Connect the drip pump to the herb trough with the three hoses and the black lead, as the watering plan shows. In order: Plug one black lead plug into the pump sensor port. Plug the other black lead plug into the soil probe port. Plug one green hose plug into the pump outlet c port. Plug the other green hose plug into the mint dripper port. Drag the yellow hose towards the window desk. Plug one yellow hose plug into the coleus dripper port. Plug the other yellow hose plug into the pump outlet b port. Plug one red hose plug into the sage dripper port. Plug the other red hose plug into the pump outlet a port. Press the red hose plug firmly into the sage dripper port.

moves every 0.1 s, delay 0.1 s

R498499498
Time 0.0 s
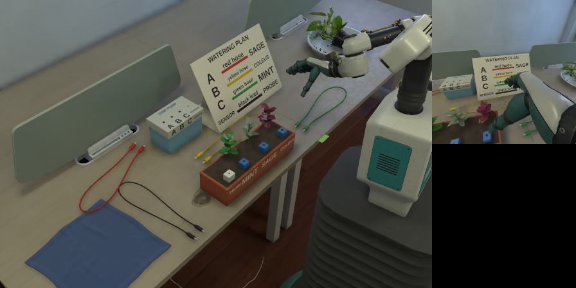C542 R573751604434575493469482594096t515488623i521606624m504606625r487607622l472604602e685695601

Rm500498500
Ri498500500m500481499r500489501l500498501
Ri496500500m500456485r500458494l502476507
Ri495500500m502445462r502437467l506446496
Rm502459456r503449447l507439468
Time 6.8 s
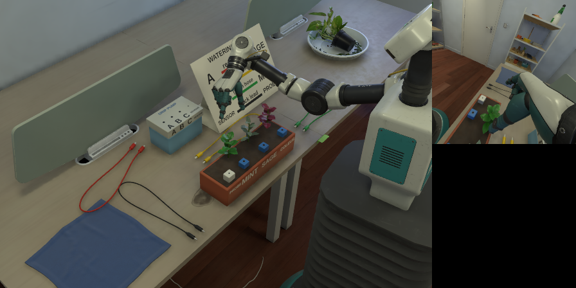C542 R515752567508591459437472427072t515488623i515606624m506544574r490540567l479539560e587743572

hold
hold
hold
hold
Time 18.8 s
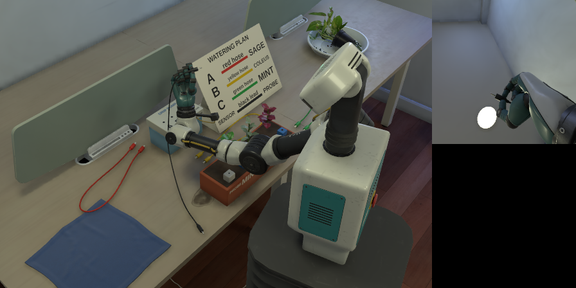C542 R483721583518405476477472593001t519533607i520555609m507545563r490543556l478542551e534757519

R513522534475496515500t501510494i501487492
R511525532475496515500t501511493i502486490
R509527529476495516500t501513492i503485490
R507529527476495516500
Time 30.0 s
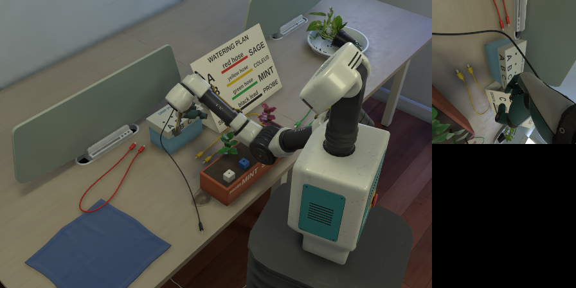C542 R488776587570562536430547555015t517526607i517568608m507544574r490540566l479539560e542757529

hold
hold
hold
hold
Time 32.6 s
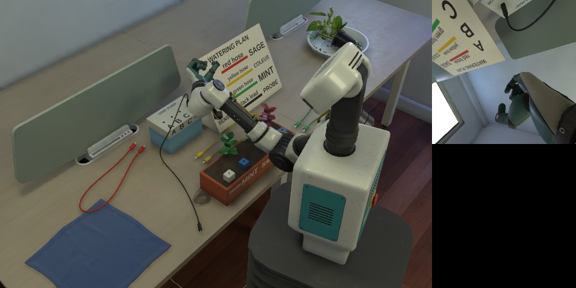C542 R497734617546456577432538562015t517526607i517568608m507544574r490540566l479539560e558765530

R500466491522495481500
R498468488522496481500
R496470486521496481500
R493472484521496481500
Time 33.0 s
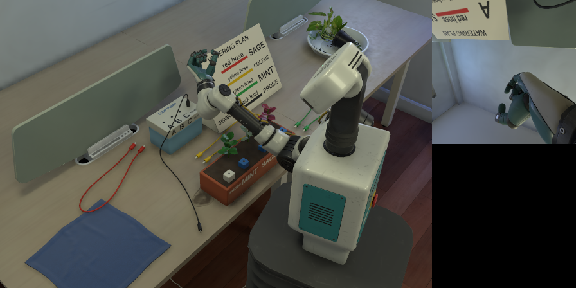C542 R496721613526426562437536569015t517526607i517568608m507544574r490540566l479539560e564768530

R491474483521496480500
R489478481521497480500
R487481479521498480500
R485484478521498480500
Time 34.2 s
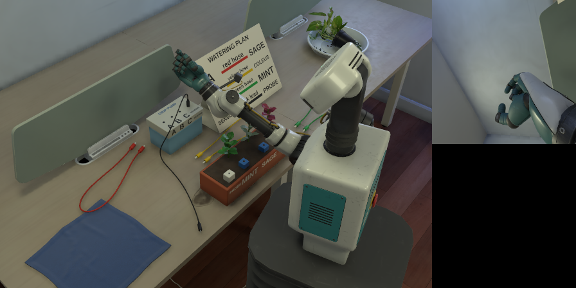C542 R472710587446416489454518587015t517526607i517568608m507544574r490540566l479539560e574769531

R476513475522498481500
R477515475523498482500
R478516475523497482500
R479517474524496483500
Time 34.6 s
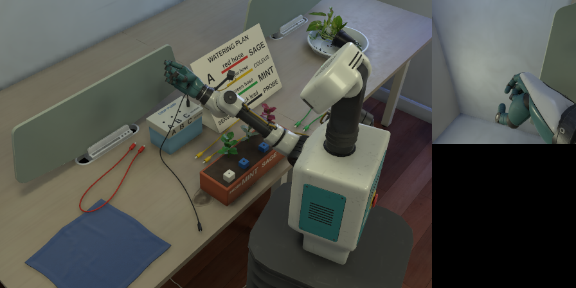C542 R462718577428439466455503589015t517526607i517568608m507544574r490540566l479539560e573769531

R480518474524495485500
R481520473525494486500
R482521473525494486500
R483522475525493486500
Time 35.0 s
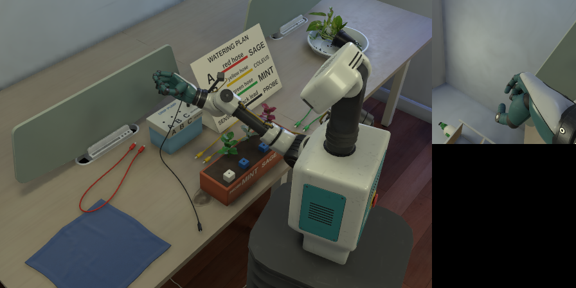C542 R453727567422470445448484584015t517526607i517568608m507544574r490540566l479539560e570768531

R484525478524493486500
R486527480524492485500
R487529481523492485500
R489528482523492485500
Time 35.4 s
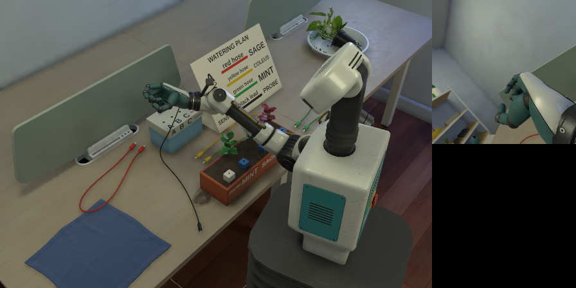C542 R447739558426505433435470570015t517526607i517568608m507544574r490540566l479539560e564767530

R491530482523491485500
R494529483523490485500
R497529484523489485500
R500528485523489485500
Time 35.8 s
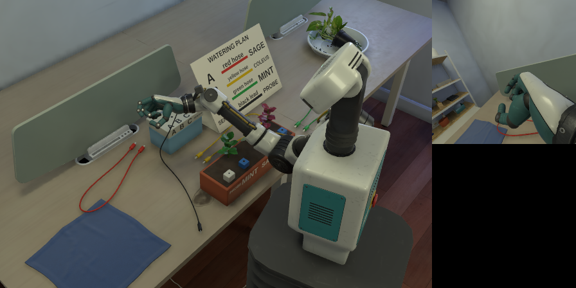C542 R444753552439539432421466551015t517526607i517568608m507544574r490540566l479539560e557766528

R503528485523488485500
R507527487522488485500
R510526489522487486500
R515525492521487486500
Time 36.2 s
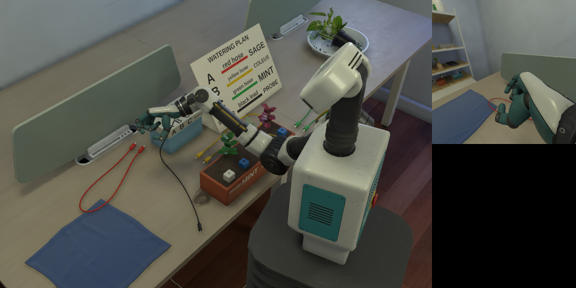C542 R446766547460569440408471528015t517526607i517568608m507544574r490540566l479539560e550765526

R518525495521486485500
R524524499520486484500
R527522501519485484500
R527519503516487486500
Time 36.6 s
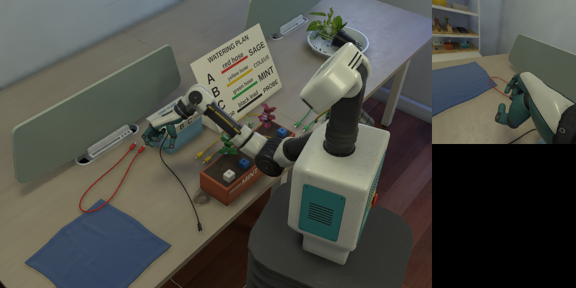C542 R455777547486589457401486503015t517526607i517568608m507544574r490540566l479539560e546764523

R523514503512490488500
R515508502507494493500
hold
hold
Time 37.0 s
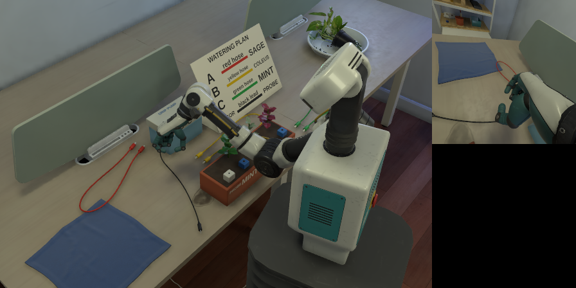C542 R464783549503595470400500490015t517526607i517568608m507544574r490540566l479539560e545764522

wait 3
R500498498
R499498498
hold
hold
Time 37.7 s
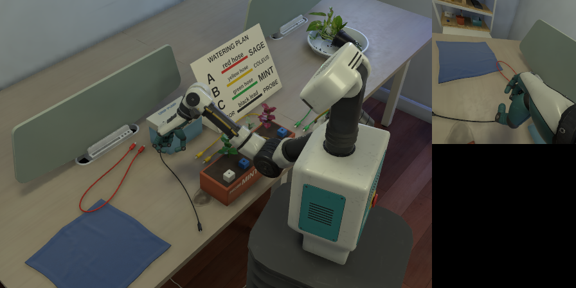C542 R463783548503595470400500490015t517526607i517568608m507544574r490540566l479539560e545763522

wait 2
B497497505
B491493514
B484487525
B477482535
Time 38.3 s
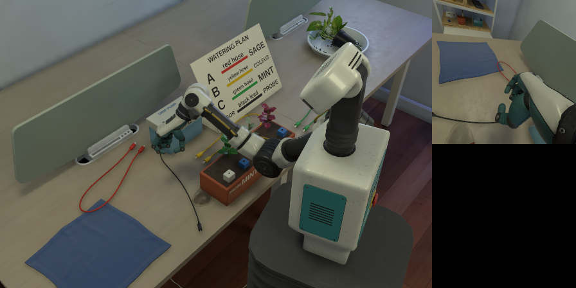C542 R463783547504595470401500488015t517526607i517568608m507544574r490540566l479539560e545763522

B471477544
R502498499 B467473551
B464469557
B462467560
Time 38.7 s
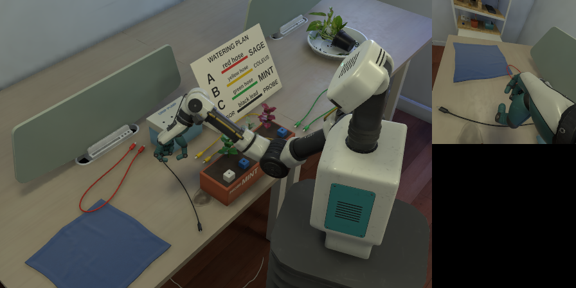C542 R466783537507595470403500477015t517526607i517568608m507544574r490540566l479539560e551764522

B460466563
B459465564
B461466562
B463469558
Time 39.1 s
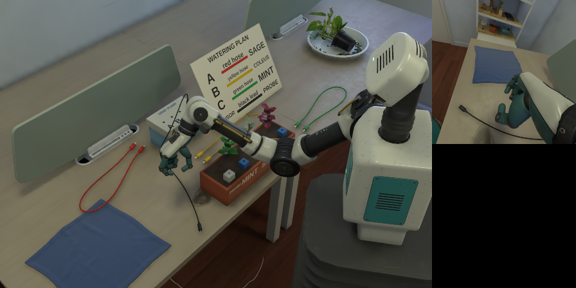C542 R471783523512595472408500460015t517526607i517568608m507544574r490540566l479539560e557763523

B466472554
B470475547
B475479539
B481485529
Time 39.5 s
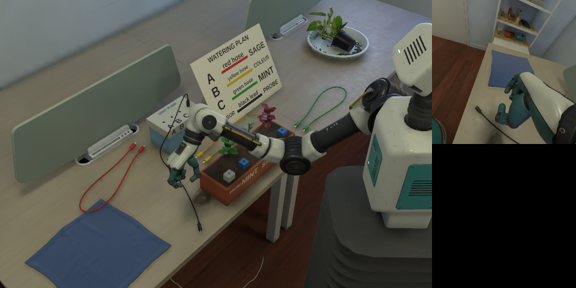C542 R479783511516595474416500446015t517526607i517568608m507544574r490540566l479539560e563763524

B487490520
hold
hold
hold
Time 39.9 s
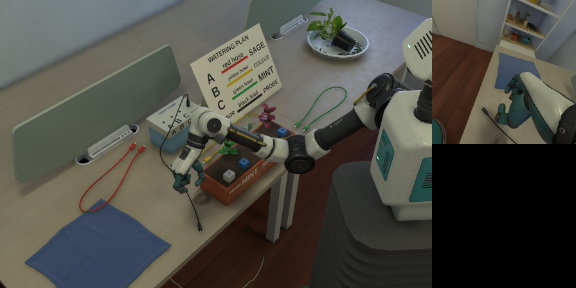C542 R482783507518595475419500441015t517526607i517568608m507544574r490540566l479539560e566763525

hold
hold
hold
hold
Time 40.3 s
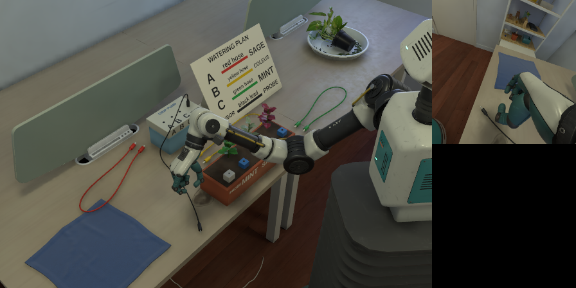C542 R481783507518595475419500441015t517526607i517568608m507544574r490540566l479539560e566763525

hold
hold
hold
hold
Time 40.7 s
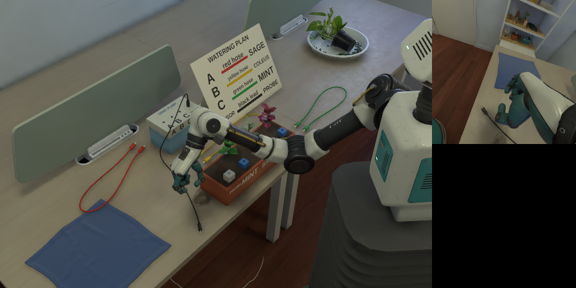C542 R482783507518595475419500441015t517526607i517568608m507544574r490540566l479539560e566763525

R501509500
R501522500
R502538502
R502546503
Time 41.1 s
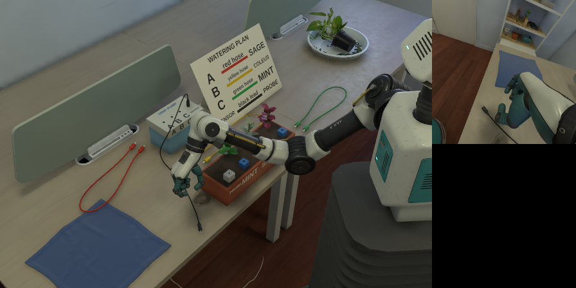C542 R482789507518595475419500441015t517526607i517568608m507544574r490540566l479539560e567764525

R503552503
R504549502
R505538498
R505526496501500501500
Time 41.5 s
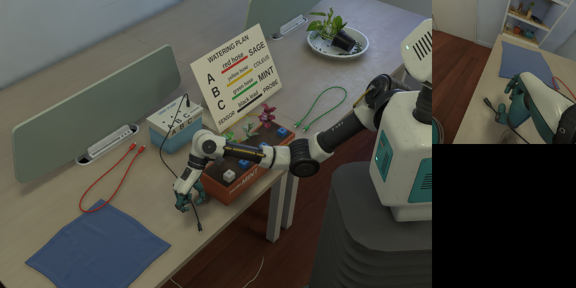C542 R483808508519595475419500441015t517526607i517568608m507544574r490540566l479539560e570767525

R503512496
hold
hold
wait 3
R501498500
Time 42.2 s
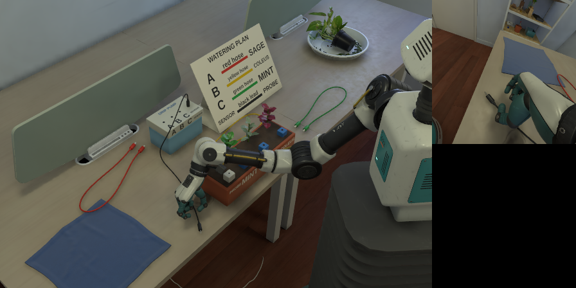C542 R483814508518595476419500441015t517526607i517568608m507544574r490540566l479539560e572768524

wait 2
R505504494
R508510489500501500500
R511514485
R509514486
R507515491500500500500
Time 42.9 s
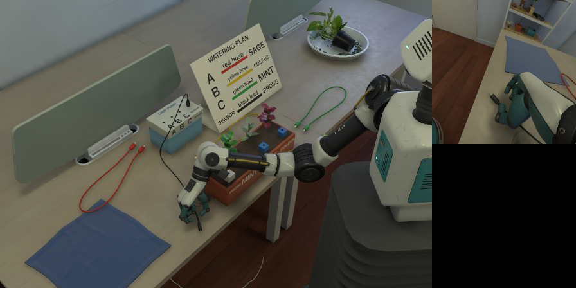C542 R486817505518595476419500442015t517526607i517568608m507544574r490540566l479539560e574770522

R504515495
R502513498
R501510499
hold
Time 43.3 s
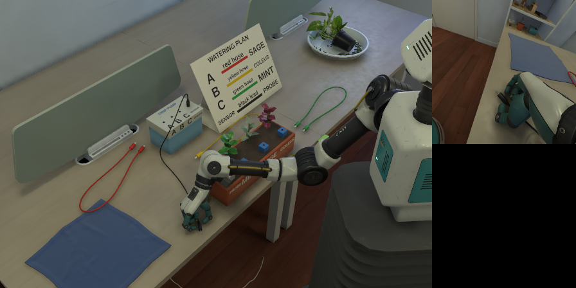C542 R487824502518595475419500442015t517526607i517568608m507544574r490540566l479539560e575771520

R501501499500500500500
Rt499500500
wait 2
Rt499505500i500495500
Rt500505500
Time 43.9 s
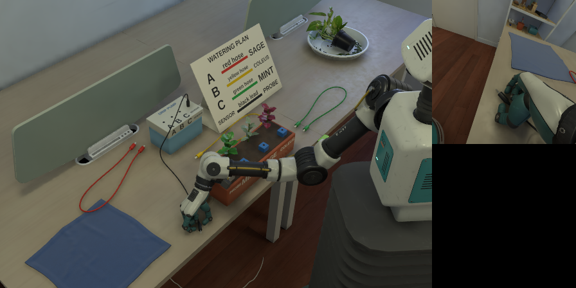C542 R487825502518595475419500442015t518526606i517567607m507544574r490540566l479539560e575771520

hold
Ri501495500
Rt500502501
Rt499498501i500496501
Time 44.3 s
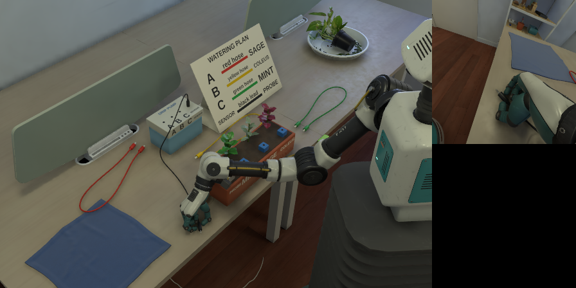C542 R487825502518595475419500442008t518530606i518562607m507544574r490540566l479539560e575771520

Rt499497501i500496501
Ri500495500
Ri501495500
Rt500499500i500499500
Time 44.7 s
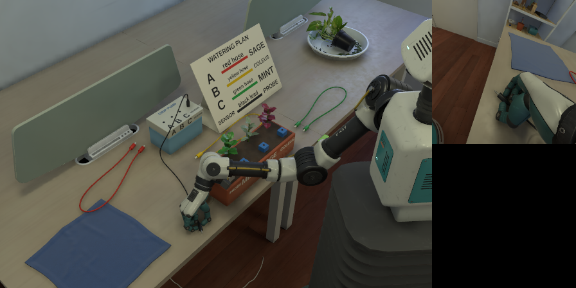C542 R487824502518595475419500442007t518529606i518557608m507544574r490540566l479539560e575771520

Rt501505498i501496497m500500499r500500499l500500499
Rt501511496i502492495m500500497r500500497l501500497
Rt501514495i502489493
Rm500500497r500500497l501501497
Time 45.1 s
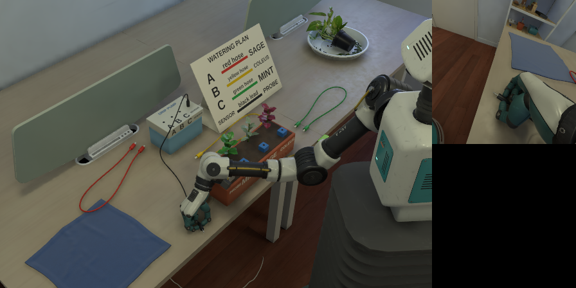C542 R487825502518595475419500442003t518532605i519555607m507544573r490540565l479539559e575771520

R501494500t501511496i501486493m500500497r500500497l501500497
R501484500m500500497
R501470501500500501500t502509496i499488493m500500497r500500497l500500498
R501457503500499503500t502505497i501492495m500500497r500500497l500500498
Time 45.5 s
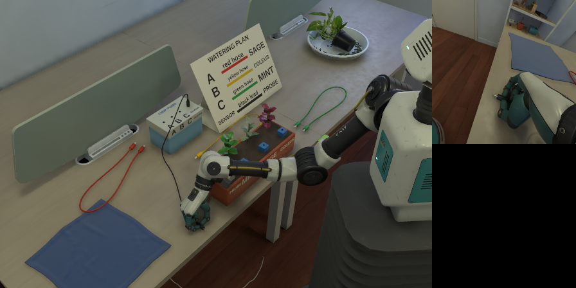C542 R487823502518595475419500442000t516534606i519555608m507544569r490540561l480539555e575771520

R504450508502497508500t502503497i501493496m500500497l500501498
R510448516504495515500t502505497i501492495m500500497r500501498l500501498
R517454520506492521500t502506496i502490494m500500497
R524461519508490524500t501508495i502489493m500501498l500501499
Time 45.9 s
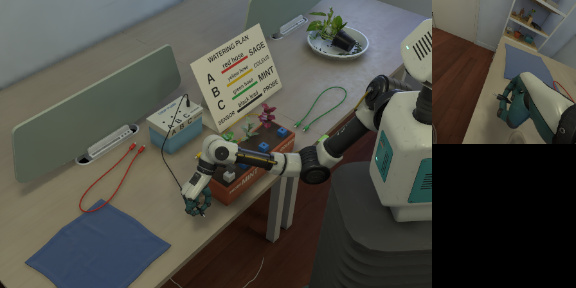C542 R488805506508597478421493439001t518534606i519556608m507544565r491540558l479540552e580773524

R529466514509489524500t502509494i503488492r499501499
R532470509510489524500t502511494i502486491l500501499
R534472506511489524500t502511494r499501499
R534474504512489524500r500501499
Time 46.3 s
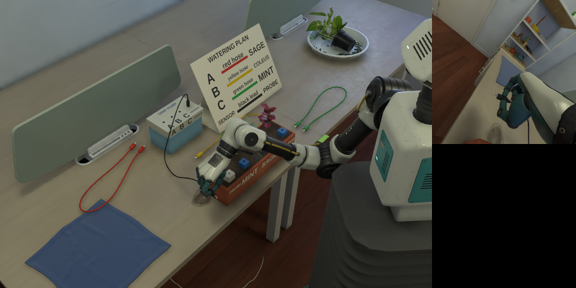C542 R497792512479597489435478427001t518534606i519555608m507545563r490541557l479541551e595778534

R532475504513490523500r500502499l500501500
R528477506514491523500
R523479509516493523500
R517482513517495522500
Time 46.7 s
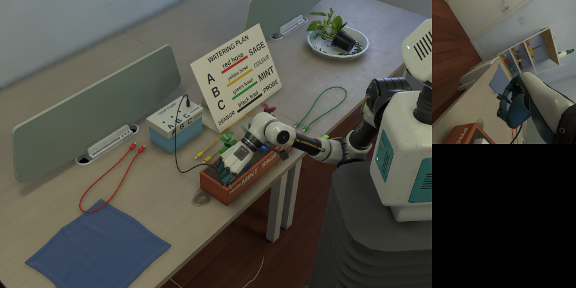C542 R508782515450586501454474415001t518534606i519555608m507545563r490543556l478542551e613778542

R511485517519497521500
R505489521520498520500t501509495i502488493
R499493524521500520500t501507496i502489494
R496498526522500519500t501503498i501493496m500501499
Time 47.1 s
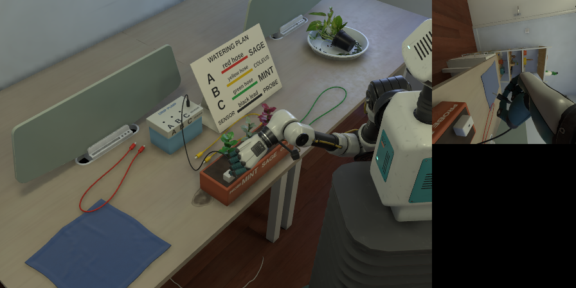C542 R513775523427566516465484408001t518534606i519555608m507545563r490543556l478542551e626775549

R495504525522500516500t501504497i498491494
R495509522520500513500t502506496i498490493
R495515517517501511500t501505497i500491495
R497520512512501508500t500503498i501493496
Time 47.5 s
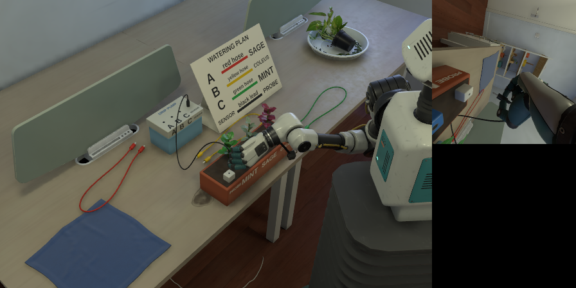C542 R510775533415541532467503406002t519534606i519556608m507546562r490543556l478542551e633773552

R499521506508501504500
R500516502504501502500
R500509499
R500504499
